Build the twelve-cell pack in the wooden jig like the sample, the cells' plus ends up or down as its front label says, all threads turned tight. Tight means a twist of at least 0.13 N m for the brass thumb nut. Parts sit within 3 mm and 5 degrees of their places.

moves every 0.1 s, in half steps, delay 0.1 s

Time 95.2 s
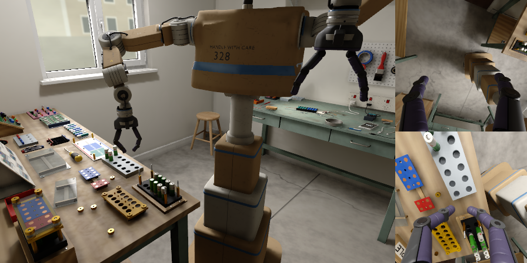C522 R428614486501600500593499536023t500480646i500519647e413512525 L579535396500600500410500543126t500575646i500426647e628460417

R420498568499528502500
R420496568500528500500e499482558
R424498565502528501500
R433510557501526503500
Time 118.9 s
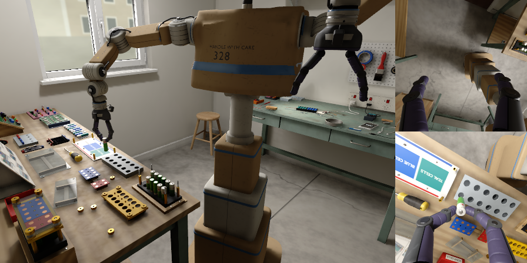C522 R394612515499600500594500465012t500485645i500514646e414507552 L579535396500600500410500543126t500575646i500426647e628460417

R563454438501446498500
R574484424501434498500
R581496419502430501500
R583498420500430500500e492504419
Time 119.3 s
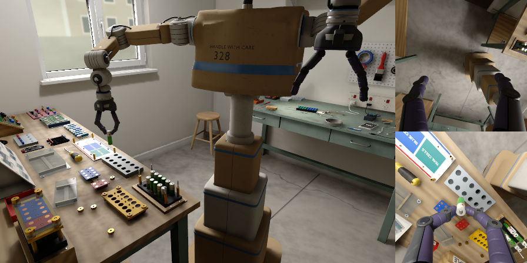C522 R406602502500600500600500501012t500485645i500514646e413505548 L579535396500600500410500543126t500575646i500426647e628460416

R582498422501430498500
R580496421500430500500
R582496422500432500500
R582496422498430499500
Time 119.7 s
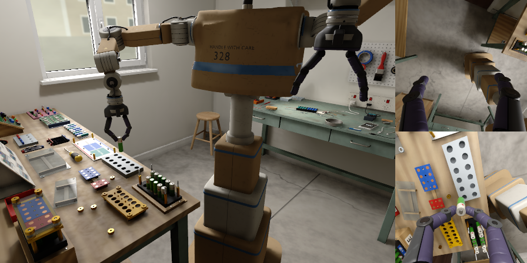C522 R423602485499600500586500551012t500485645i500514646e412507530 L579535396500600500410500543126t500575646i500426647e628460417

R579496422498432499500
R580498421500430500500e535502395
R574500426500430500500e542498399
R567504434500432500500
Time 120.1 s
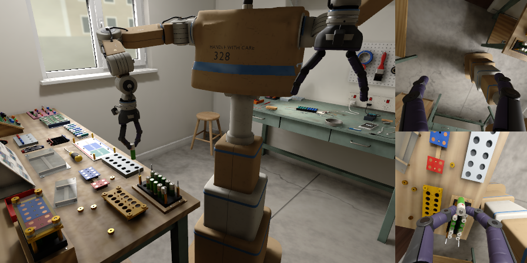C522 R440602468500600500549500587012t500485645i500514646e417508509 L579535396500600500410500543126t500575646i500426647e628460417

R546516456498460499500
R524526480498488499500
R509520494
R503508499
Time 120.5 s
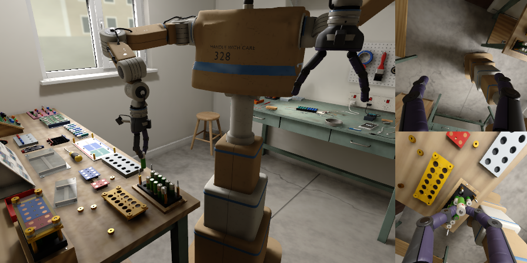C522 R450606457500600500519500598012t500485645i500514646e425510496 L579535395500600500410500543126t500575646i500426647e628460417

hold
hold
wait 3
R500498504
hold
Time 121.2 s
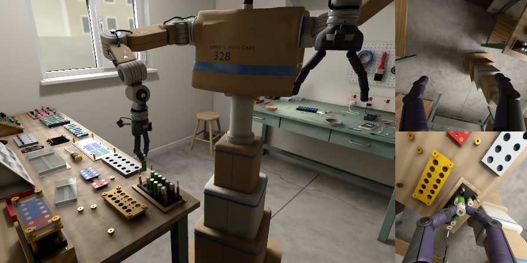C522 R451607456500600500519500598012t500485645i500514646e425511495 L579535396500600500410500543126t500575646i500426647e628460417

R500498504
hold
hold
R501520503
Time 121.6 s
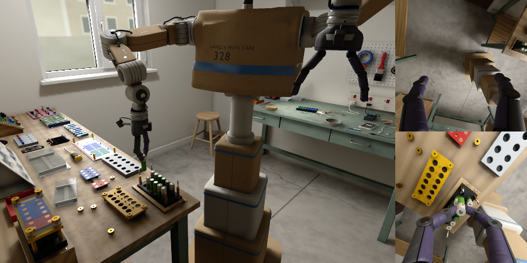C522 R451608457500600500519500598012t500485645i500514646e425511495 L579535396500600500410500543126t500575646i500426647e628460417

R499546502
R500566500501500498500
R501572503
R501558503
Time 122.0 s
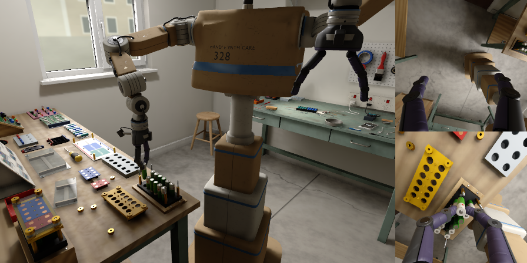C522 R450619457501600501519499598012t500485645i500514646e427517494 L579535396500600500410500543126t500575646i500426647e628460417

R501538503
R501524503
R501518503
R502510501
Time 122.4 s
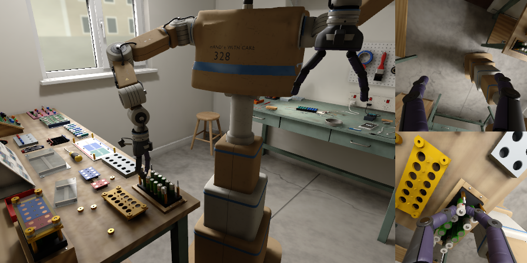C522 R450627457501600501519499598012t500485645i500514646e430523494 L579535396500600500410500543126t500575646i500426647e629460417

R501502503
R501500503
R501498503
hold
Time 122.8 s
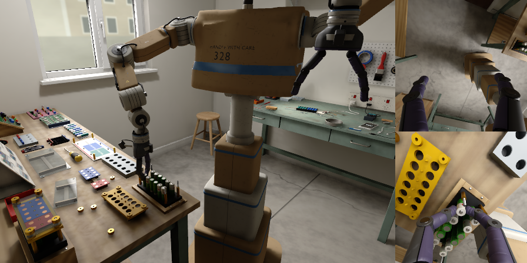C522 R450629457501600501519499598012t500485645i500514646e430524493 L579535396500600500410500543126t500575646i500426647e628460417

hold
R499498502500498500500t500512495i500483493
Rt500504499i500494498
Rt500499500i500501500
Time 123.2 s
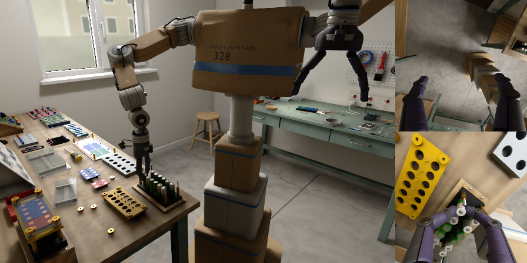C522 R450629457501600501518499598012t500485645i500514646e430524493 L579535396500600500410500543126t500575646i500426647e628460417

R501494503t500497500i500503500
R501480503t500495500i500505500
R501460503t500482500i500518500
R502440504500502500500t500472500i500528500
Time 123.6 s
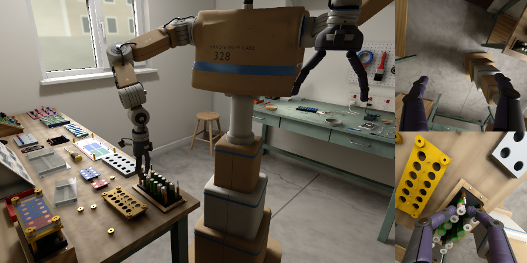C522 R450626457501600501518499598020t500481646i500518646e430523494 L579535396500600500410500543126t500575646i500426647e628460417

R502426501t500471500i500530500
R502436501500500500500
R501454503
R501476503
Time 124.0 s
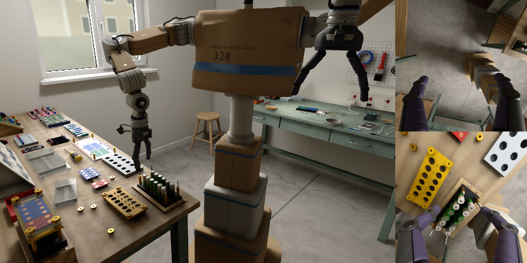C522 R450614457501600500519500598078t500451646i500546647e426516495 L579535396500600500410500543126t500575646i500426647e628460417

hold
hold
hold
hold
B499499502
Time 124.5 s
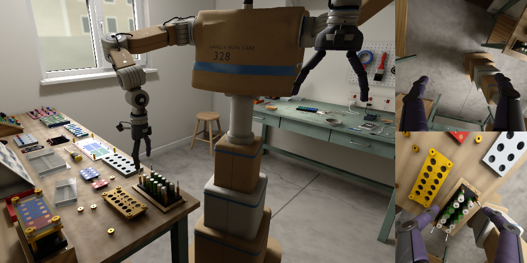C522 R450611457501600500519500598084t500449646i500550646e425514495 L579535396500600500410500543126t500575646i500426647e628460417

B496495510
R501496503 B492489520
B488482531
B485476541
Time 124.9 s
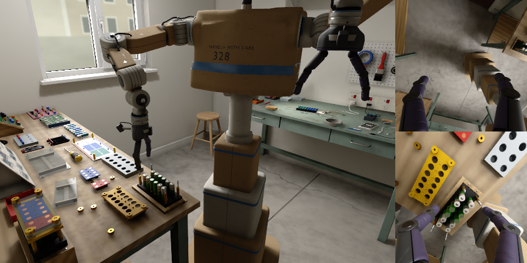C522 R451611456501600501514499599084t500449646i500550646e425514494 L583535400500600500408500539126t500575646i500426647e630460422

B482472550
B478467559
B475462566
B474459570
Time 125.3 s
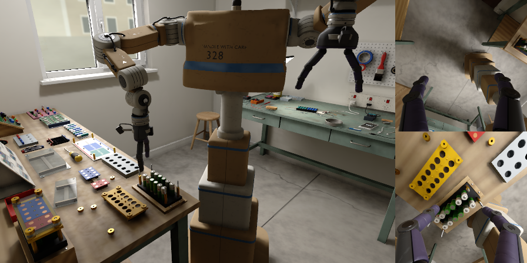C522 R452611454501600501501499600084t500449646i500550646e420514488 L590535417500600500404500527126t500575646i500426647e634460446

B473457574
B472454579
B472454580
B471453581
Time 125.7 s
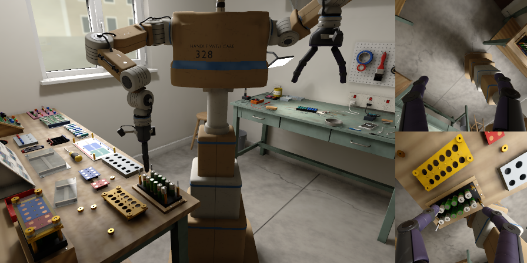C522 R455611452500600501476499597084t500449646i500550646e416514478 L597535450500600500400500502126t500575646i500426647e634460484

B472455578
B473458573
B475461569
B477463564
